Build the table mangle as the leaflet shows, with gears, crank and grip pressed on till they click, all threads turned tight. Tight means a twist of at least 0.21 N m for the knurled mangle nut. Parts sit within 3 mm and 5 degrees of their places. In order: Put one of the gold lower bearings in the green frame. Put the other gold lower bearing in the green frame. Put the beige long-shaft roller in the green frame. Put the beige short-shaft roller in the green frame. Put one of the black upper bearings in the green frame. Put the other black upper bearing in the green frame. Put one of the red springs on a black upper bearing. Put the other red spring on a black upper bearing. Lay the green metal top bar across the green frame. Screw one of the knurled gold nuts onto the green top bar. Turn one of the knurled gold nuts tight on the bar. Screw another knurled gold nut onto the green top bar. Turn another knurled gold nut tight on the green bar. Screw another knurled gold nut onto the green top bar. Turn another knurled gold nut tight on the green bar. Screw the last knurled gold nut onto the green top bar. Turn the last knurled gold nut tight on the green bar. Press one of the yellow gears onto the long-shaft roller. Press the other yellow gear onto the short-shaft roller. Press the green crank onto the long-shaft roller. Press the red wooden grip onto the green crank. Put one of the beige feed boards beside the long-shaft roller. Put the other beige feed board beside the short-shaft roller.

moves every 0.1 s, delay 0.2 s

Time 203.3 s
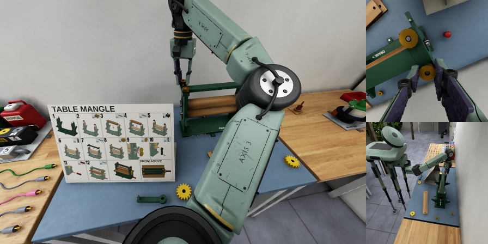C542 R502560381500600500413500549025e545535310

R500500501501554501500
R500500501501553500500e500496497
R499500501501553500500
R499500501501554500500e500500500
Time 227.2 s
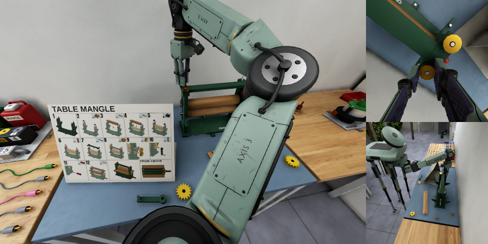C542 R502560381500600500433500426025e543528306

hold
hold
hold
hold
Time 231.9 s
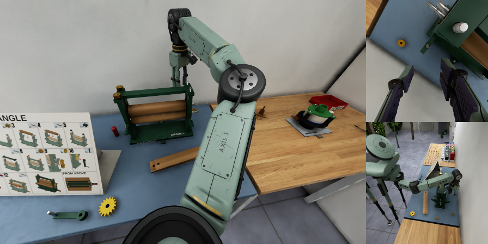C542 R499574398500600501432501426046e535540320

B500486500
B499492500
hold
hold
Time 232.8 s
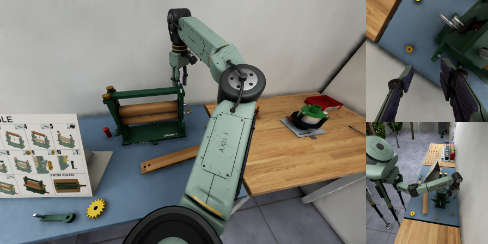C542 R499574398500600501432501426046e535540320

R509511507501499501500
R515522512502497503500
R520533516503496503500
R521542517503495504500
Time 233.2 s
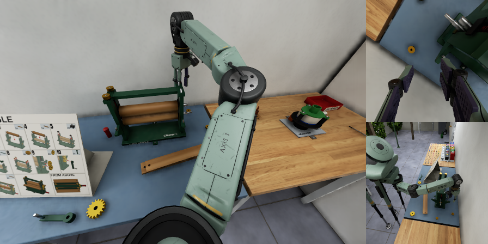C542 R503578401499600502434501425046e537542320

R517546516503495504500
R514547513503495504500
R510543511503495504500
R507532507502497503500
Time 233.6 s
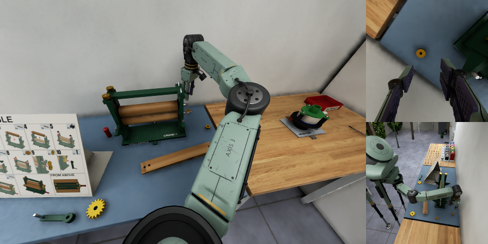C542 R511598408492600506440500420046e544553320

R504518504
R502509502501499500500
hold
R500500500500500500500
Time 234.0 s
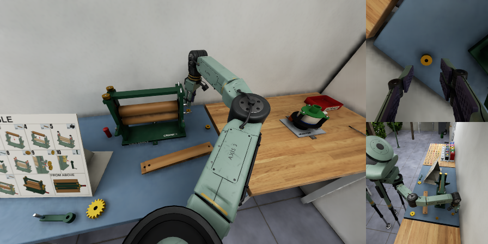C542 R513608410490599508443500418046e547559321

hold
R500501500
R499507500500499500500
R499515501500498500500
R498526502
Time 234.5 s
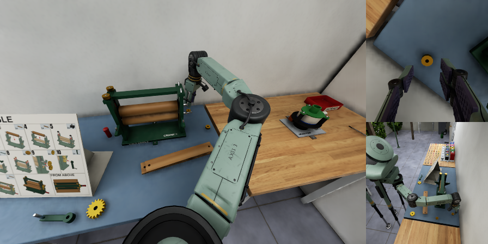C542 R513609410490599508443500418046e547560321

R496533502
R497527501
R499515501500500500472
R500506500500501500500
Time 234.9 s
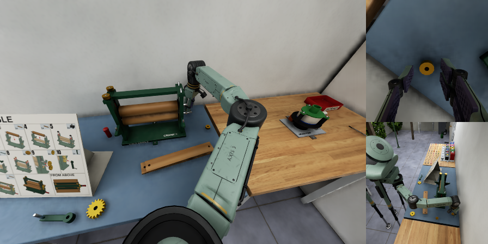C542 R511621411489599507444500417046e548565321

R500502500500502500500
R500500500
hold
hold
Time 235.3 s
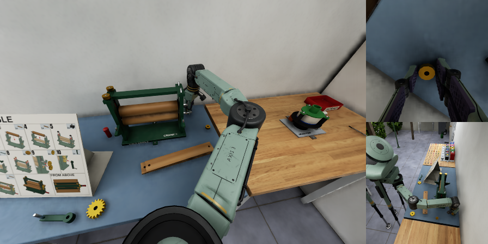C542 R511623411490599507443500418026e548566322

R500497500
R500493500
R500487498500499501490
R500479497501498500500
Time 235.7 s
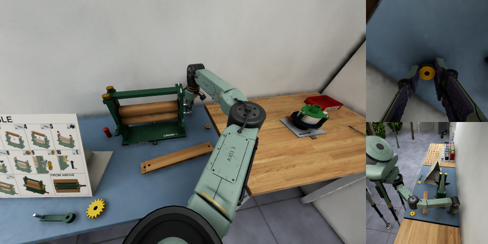C542 R511621411490599507443500418025e548565321

R498467494503494500500
R495457491505490500500
R493451490506488499500
R492447489506487499500
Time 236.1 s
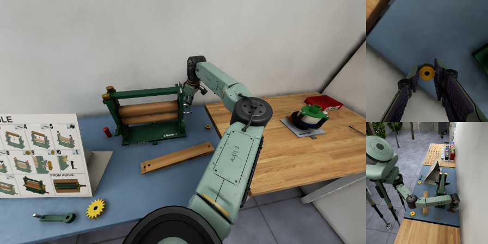C542 R510608409489599511450504413025e550559318

R492446488505486499500
R493447488503486499500
R492447488502486499500
R492447488501486498500e488480499
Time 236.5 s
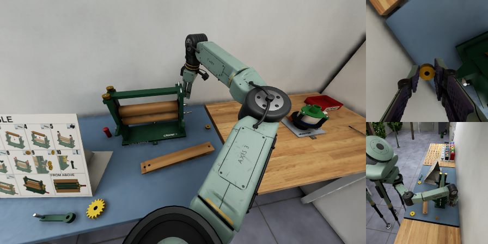C542 R507584404488598516469512406025e550548314

R495446487499486498500
R496448485497486498500
R491454480496486498500
R486462475495486498500
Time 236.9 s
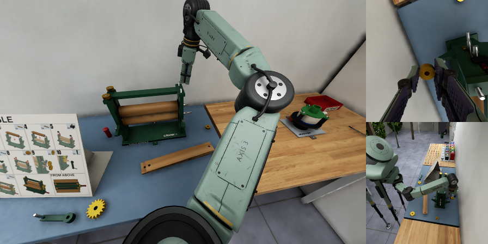C542 R504561398487598513491511401025e543538314

R481479470494487499500
R478496467493487500500
R484507473494490500500
R491510482496494500500
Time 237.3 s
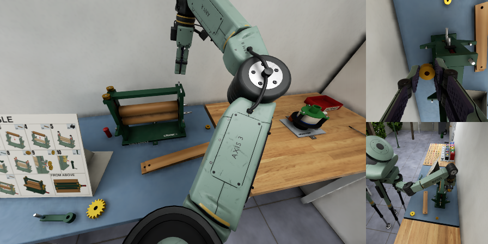C542 R497551385487599502511504401025e540533313

R497507492
hold
R499501500499500500500
hold
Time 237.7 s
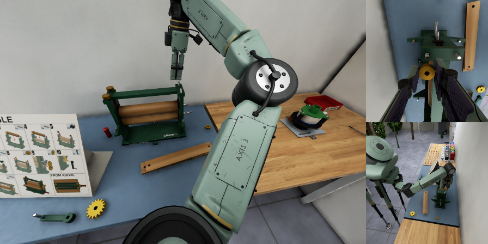C542 R494553380487599498517500401025e542534312

R500501501
R504501501
R506502501
R508504501500499500500
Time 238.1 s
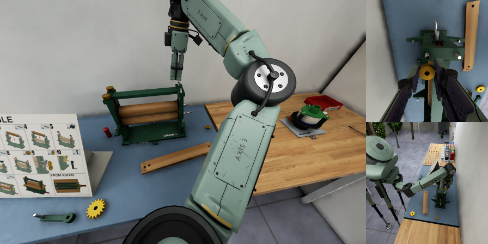C542 R495554380487599497517499401025e542534312

R509505502
R507505501
R503504500
R501505500
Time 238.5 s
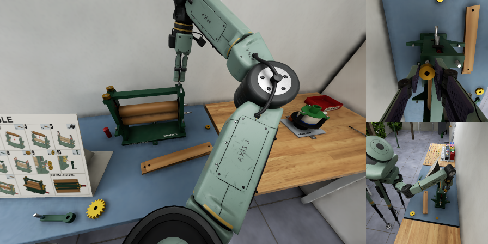C542 R498556381487599497518499402025e544536312

R500505501
R500505500
R500503500
R500502500
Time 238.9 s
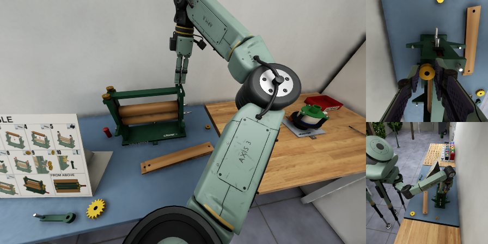C542 R498558381487599497518499402025e545537311

hold
hold
hold
R500502500
R500504500500500500515
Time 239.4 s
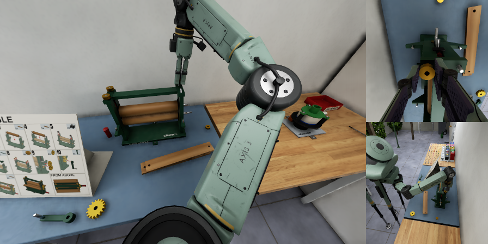C542 R498558381487599497518499402025e545537311

hold
hold
hold
R500500500
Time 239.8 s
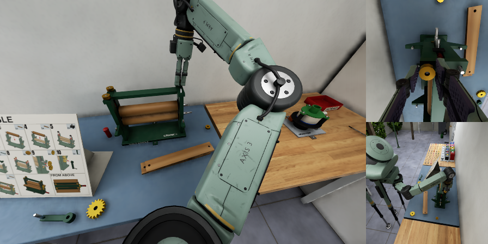C542 R498559381487599497518499402037e546537311

hold
R500500500501500499500
R499501500502500493500
R497501500502497488500
R496501499502478491500
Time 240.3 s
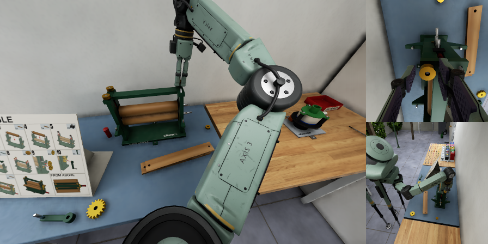C542 R498560381489599498518500402040e545536311

R499500500501458497500
R502500500501451500500
R500500500500449500500
R500500500500447500500
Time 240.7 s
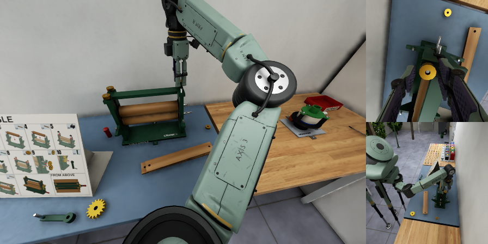C542 R497560381500600499556500417040e543537313

R499500500500448500500
R500501500500448500500e500502501
R500500500500449500500
R501499500500449500500e500499499
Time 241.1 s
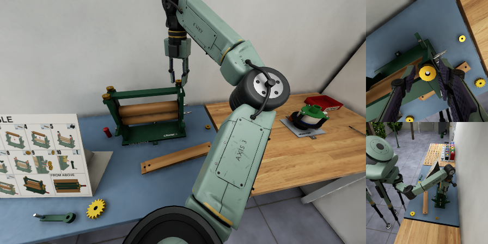C542 R497560381500600499598500483040e543539315

R500500500500449500500e500498498
R500500500500449500500e501499498
R500500500500448500500
R500500500500448500500e501500499
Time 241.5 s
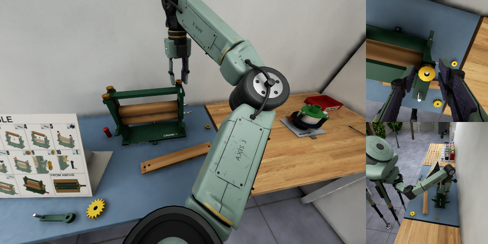C542 R497560381500600500582500557040e543539315

R500500500500447500500e500498499
R500500500500448500500e500499499
R500500500500452500478
R500500500500469500500e500500500
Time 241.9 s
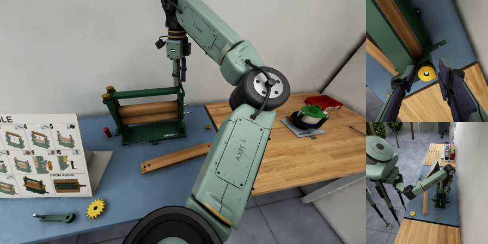C542 R497560381500600500517500599040e543539315

R500500500500487500500
R500501500
R500502501500503500500
R500502501500521500500
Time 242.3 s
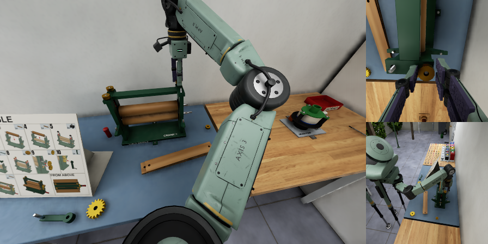C542 R497560381500600500478500598026e543539315

R500502501500541500500
R500502501500550500500
R500502501500551500490
R500502501500550500500
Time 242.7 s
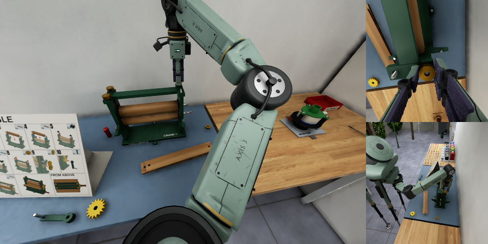C542 R497560381500600500519500598025e543537313

R500502501500550500500
R500502500500551500500
R500502500500551500500
R500502500500551500500e500495496
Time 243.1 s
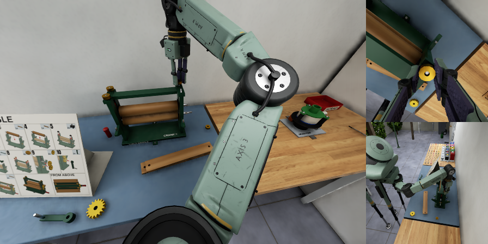C542 R497560381500600500581500559025e542533311

R500502500500551500500e500499499
R500502500500550500500e500499499
R500502500500551500500e501502501
R499502500500550500500
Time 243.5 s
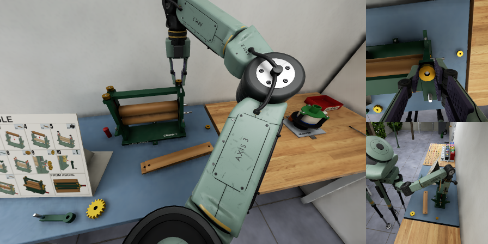C542 R497560381500600500599500486025e542531309

R499502500500551500500e500499500
R499501500500550500500e501501501
R499501500500550500500e500500500
R499501500500551500500e500502502
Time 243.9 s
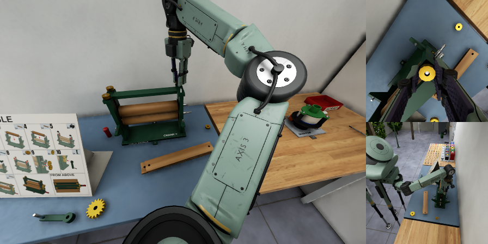C542 R497560381500600500563500422025e542531309

R499501500500550500500
R499501501500549500500
R499501501500547500500
R499501501500529500500
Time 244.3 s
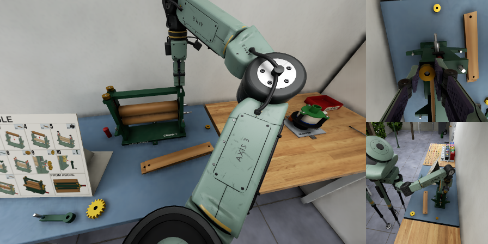C542 R497560381500600500491500400025e542529308

hold
hold
hold
R499501501500501500511e500503503
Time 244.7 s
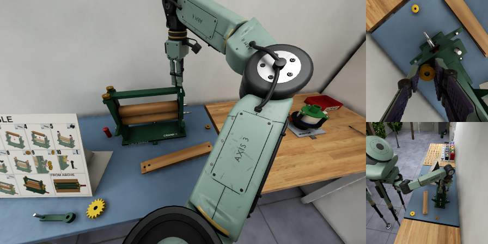C542 R497560381500600500457500410025e541527307

R499501501500498500500
R499501501500479500500
R499500500500459500500
R500500500500450500500
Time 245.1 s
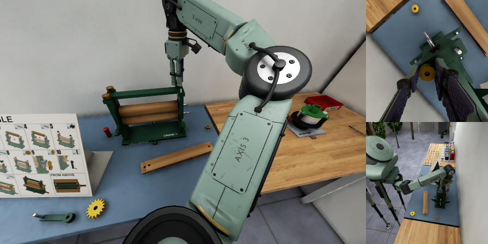C542 R497560381500600500462500407034e542529308

R500500500500448500500
R500500500500448500500
R500501500500448500500
R500500500500448500500
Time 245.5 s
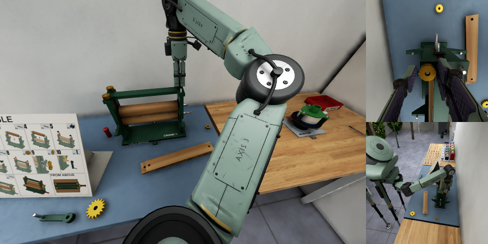C542 R497560381500600500535500406036e543534311

R500500500500448500500
R500500500500448500500
R500500500500447500500
R500500500500447500500
